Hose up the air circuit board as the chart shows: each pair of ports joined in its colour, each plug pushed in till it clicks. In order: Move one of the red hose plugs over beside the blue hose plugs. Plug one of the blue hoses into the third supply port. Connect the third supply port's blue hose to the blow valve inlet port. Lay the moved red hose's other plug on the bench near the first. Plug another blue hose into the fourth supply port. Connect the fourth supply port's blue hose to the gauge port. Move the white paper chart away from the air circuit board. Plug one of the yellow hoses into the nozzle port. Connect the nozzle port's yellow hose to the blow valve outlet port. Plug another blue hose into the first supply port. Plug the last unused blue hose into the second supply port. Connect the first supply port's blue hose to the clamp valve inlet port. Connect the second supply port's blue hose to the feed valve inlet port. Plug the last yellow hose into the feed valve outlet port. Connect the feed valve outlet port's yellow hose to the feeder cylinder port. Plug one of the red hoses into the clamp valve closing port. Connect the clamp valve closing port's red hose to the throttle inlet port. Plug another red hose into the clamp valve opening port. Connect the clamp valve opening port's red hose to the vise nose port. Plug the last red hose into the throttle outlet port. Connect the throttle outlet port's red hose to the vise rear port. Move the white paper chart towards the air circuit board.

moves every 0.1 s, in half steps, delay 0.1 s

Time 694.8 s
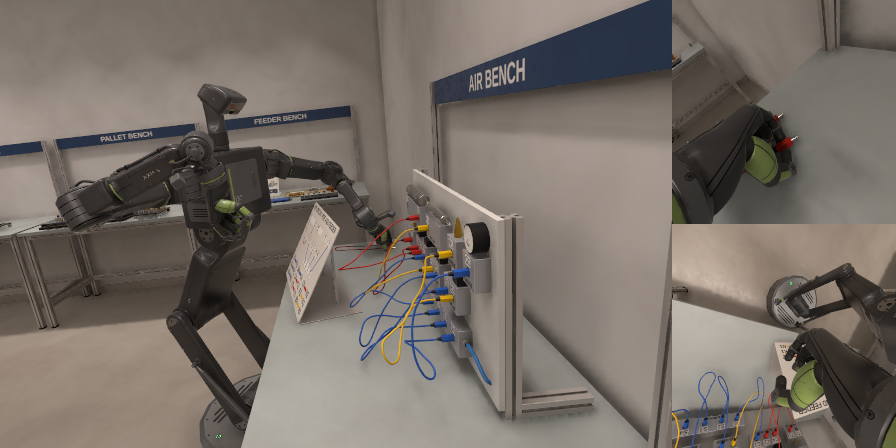C515 R441558476573568497439567541015t517526607i517568608m506544574r490540566l479539560e355532468 L543639653524597493465502406006t518470606i518441608m506456574r490460566l478461560e488556689

Lt499500500i500501499
Lt501492496i502508494m500500499r500500499l501500499
Lt502484491i504515489m500500497r500500497l501500497
Lt502478488i504520486
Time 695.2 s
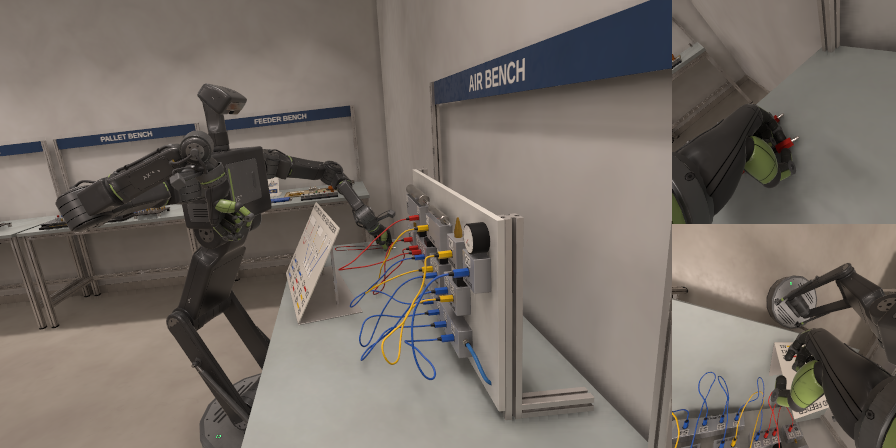C515 R442558476573568497439567541015t517526607i517568608m506544574r490540566l479539560e355532468 L544639654524597494465502406003t518468605i519443607m506456573r490460565l479461559e488556689

L498502504t502481490m500500497r500500497l501500497
L498496504t502480489i505520487m500500497r500500497l501500497
L498490504i504519488m500500497
L498482502t502481489i503518489m500500497r500500497l500500498
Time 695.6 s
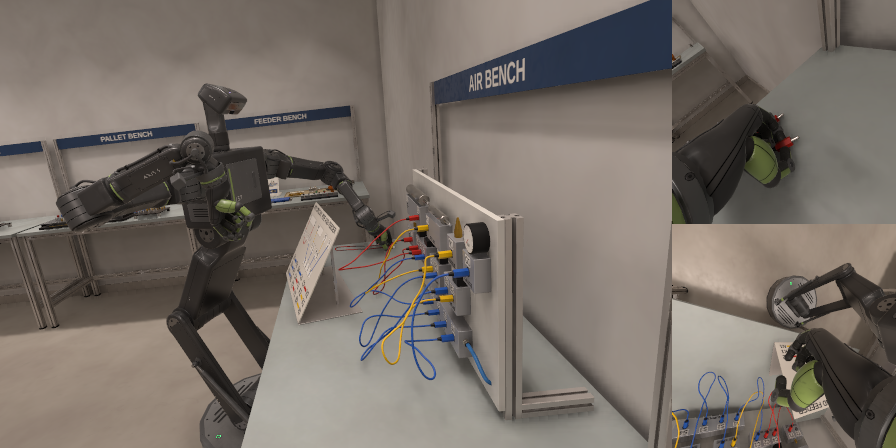C515 R442558476573568497439567541015t517526607i517568608m506544574r490540566l479539560e355532469 L543639654524597494465503406001t518466606i519444606m506456569r490460561l479461555e488555689

L500474500t502485492i503514493m500500497r500500497l500500498
L500470500t501490494i502511495m500500497l500500498
L500470500t501491495i501509496m500500497r500499497l500499498
L498480502m500500497
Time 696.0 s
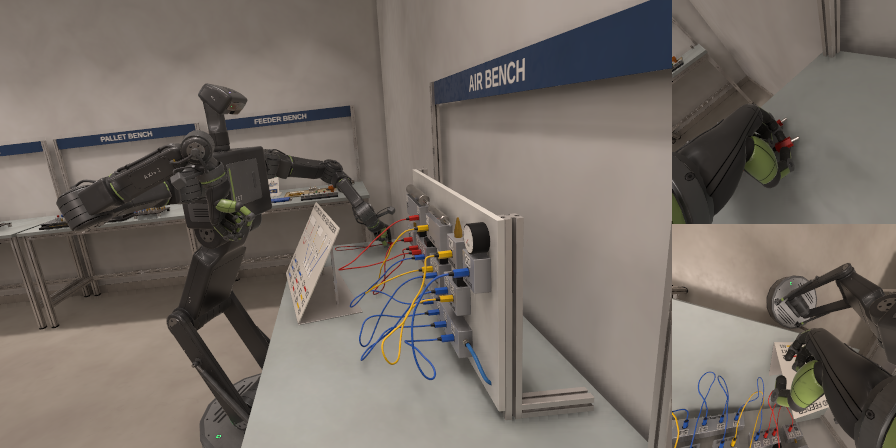C515 R442558476573568497439567541015t517526607i517568608m506544574r490540566l479539560e355532469 L543633654524597494465503406001t517466607i519444607m506456566r491460558l479461553e487553691

hold
Lm500499498r499499499l500499499
hold
L500496498t502492495i502508496r499498499l500499499
L497480488496496500500t501493495i501507497l500499500
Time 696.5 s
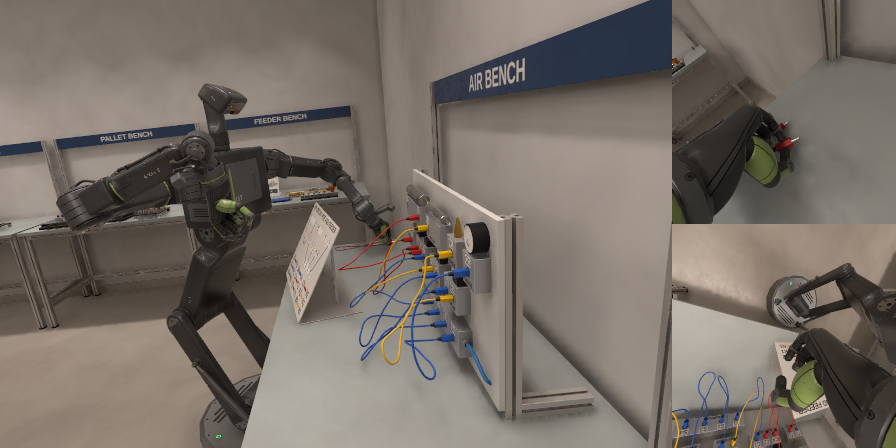C515 R442558476573568497439567541015t517526607i517568608m506544574r490540566l479539560e355532469 L543632654524597494465503406002t517466607i519444608m506455562r490459556l478459551e487553691

L496464474492492501500t501495496i501506498
L495460446486484499500i501505498r500499500e518488480
L495466416480478500500t501496497i501504498e528502459
L497470400478476498500t501497497e533512445
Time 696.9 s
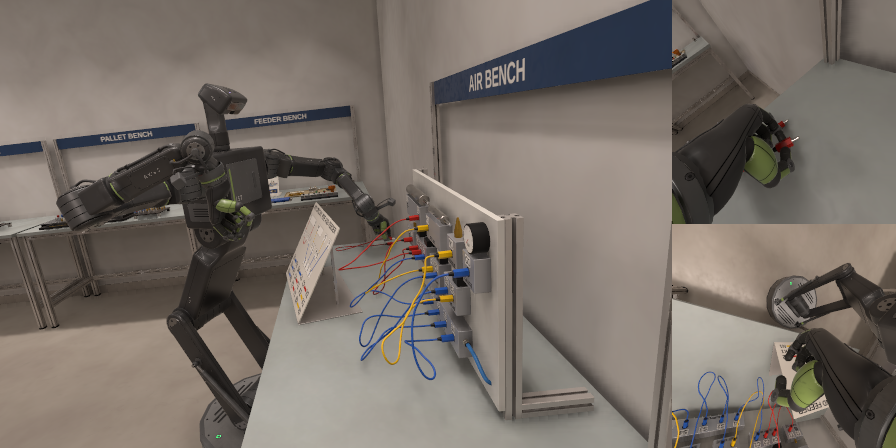C515 R442558476573568497439567541015t517526607i517568608m506544574r490540566l479539560e355532469 L543625645525596488473495404002t518466607i519443608m506455562r490457556l478458551e491552687

L497476398478474496500m500500501e533512441
L499474398477474494500t500498498e531514437
L499472402479476492500i500505498m500500502r500500501l501500501
L499472402479478490500
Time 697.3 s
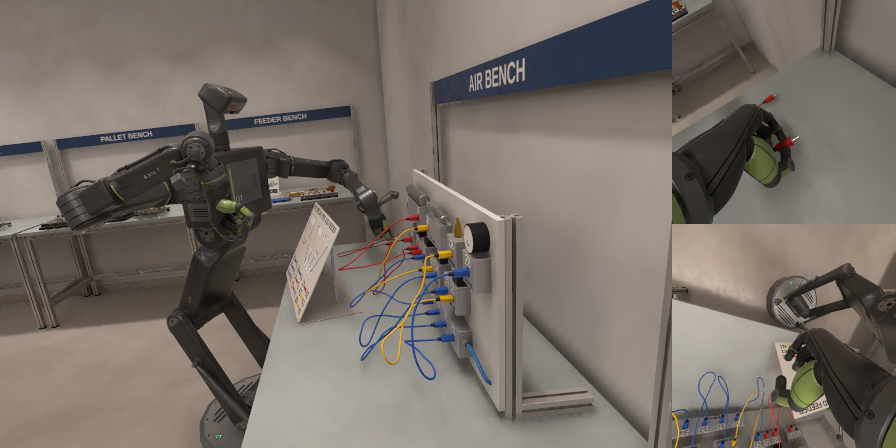C515 R442558476573568497439567541015t517526607i517568608m506544574r490540566l479539560e355532469 L543620622531592477491479403003t518466606i519442608m506455563r490457556l478458551e497555674

L499470402479480490500
L499468400479482490500i501504498m500500501r500500501l500501501
L497466402479484488500
L493464402479488488500
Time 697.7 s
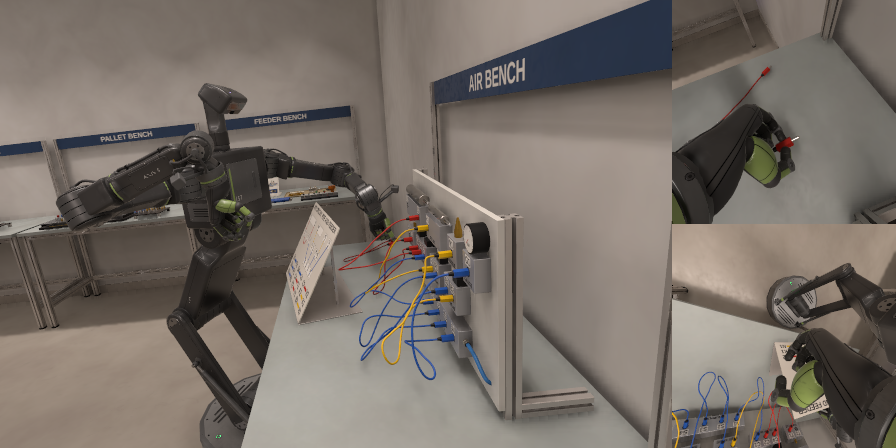C515 R442558476573568497439567541015t517526607i517568608m506544574r490540566l479539560e355532469 L543613600541586469503465406003t518466606i518442609m506455565r490457558l478459552e501557660

L491464402481490490500
L489464405481492490500
L487464405481496492500
L485464405483500493500
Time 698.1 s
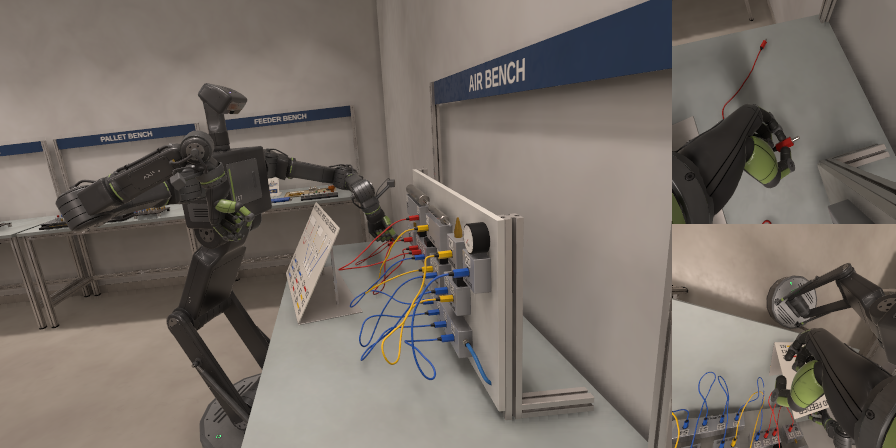C515 R442558476573568497439567541015t517526607i517568608m506544574r490540566l479539560e355532469 L542605579550577461506451413003t518466606i519442608m506455565r490457558l478459553e503557645

L486466407483502493500
L491472420484504495500
L498478436486504497500
L508488459490502499500
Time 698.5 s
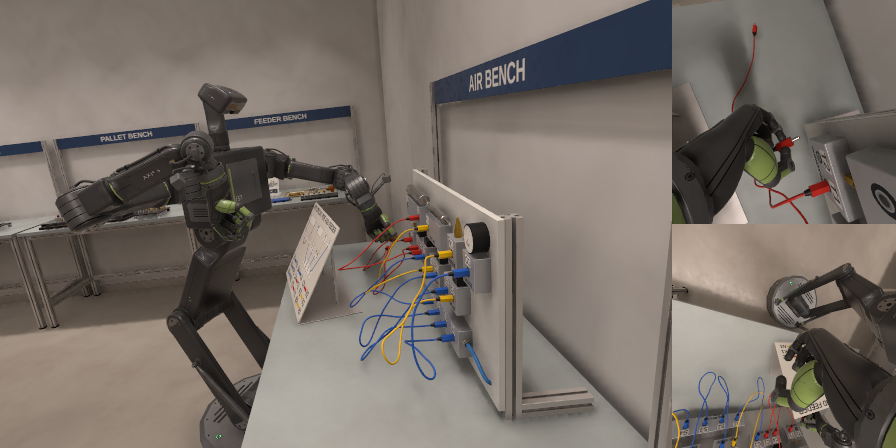C515 R442558475573568497439567541015t517526607i517568608m506544574r490540566l479539560e355532469 L540599559552570451503442419003t518466606i519442608m506455565r490457558l478459553e503556633

L514494481494502499500
L512496495496502498500
L504496500
L500498502
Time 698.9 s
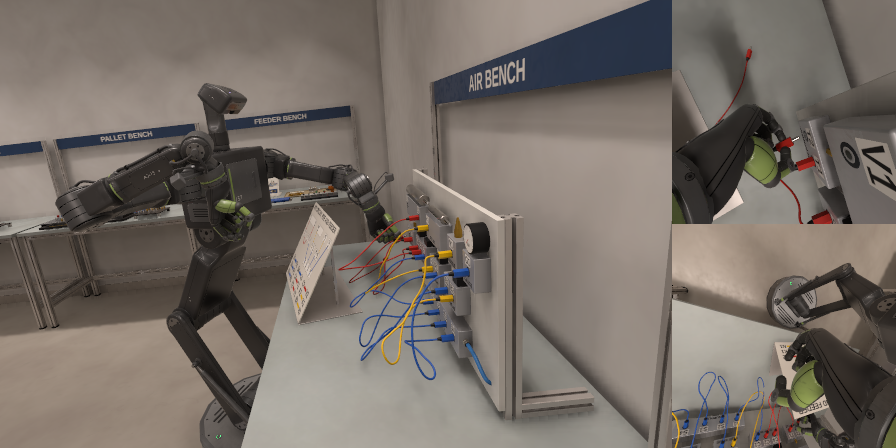C515 R442558476573568497439567541015t517526607i517568608m506544574r490540566l479539560e355532469 L542598554552568448502438421003t518466606i519442608m506455565r490457558l478459553e502555631

hold
hold
hold
hold
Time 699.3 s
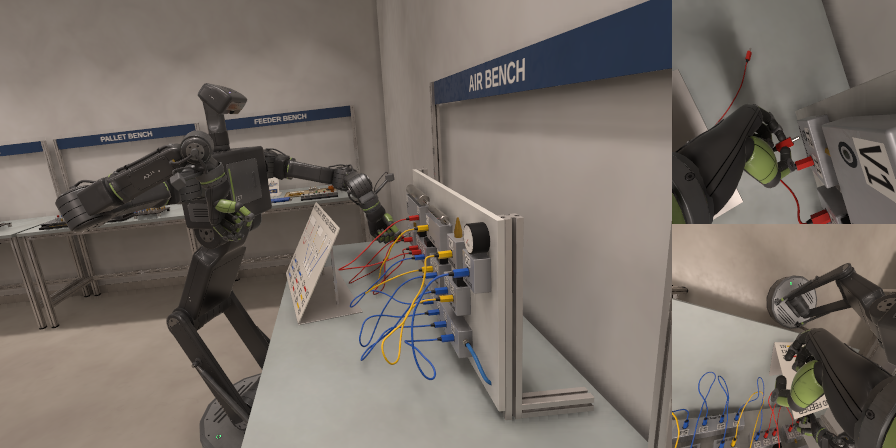C515 R442558476573568497439567541015t517526607i517568608m506544574r490540566l479539560e355532469 L542598554552568448502438421003t518466606i519442608m506455565r490457558l478459553e502555631

L499498506
hold
hold
L500498502500498500500
